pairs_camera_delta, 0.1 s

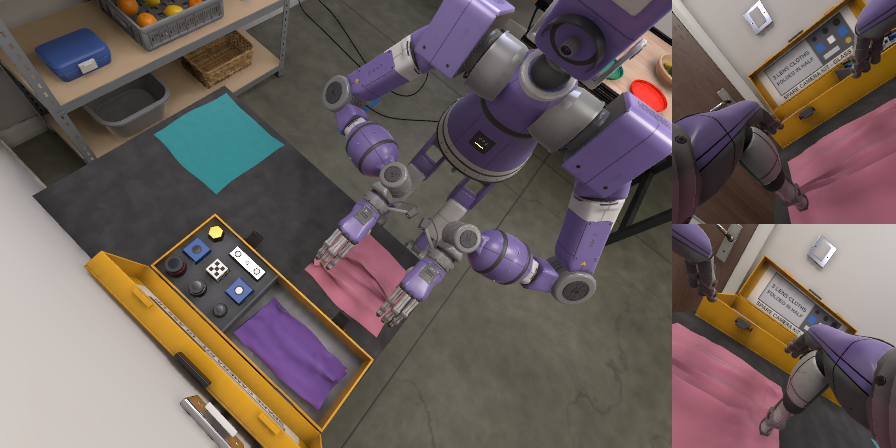R 9 71 863, -48 64 60, -48 38 -79, 96, tips 15 -12 123, 21 106 124, 4 107 125, -13 106 122. L 134 184 842, -48 64 59, 48 -38 79, 96, tips 15 12 123, 21 -105 124, 4 -106 125, -13 -106 122. Base. Camera 1663, 21 -40 -89

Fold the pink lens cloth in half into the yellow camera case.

R: position x=+2 y=-4 z=-5 rotation rx=-5.4 ry=-5.0 rz=+1.0 thumb thumb_x=+0 thumb_y=+0 thumb_z=+0 index index_x=+0 index_y=+0 index_z=+0 middle middle_x=+0 middle_y=+0 middle_z=-1 ring ring_x=+0 ring_y=+0 ring_z=+0 | L: position x=+3 y=-3 z=-5 rotation rx=-5.4 ry=-4.5 rz=+0.8 thumb thumb_x=+0 thumb_y=+0 thumb_z=+0 index index_x=+0 index_y=+0 index_z=+0 middle middle_x=+0 middle_y=+0 middle_z=+0 ring ring_x=+0 ring_y=+0 ring_z=+0 | base forward=+0 left=+0 turn_left=+0.0
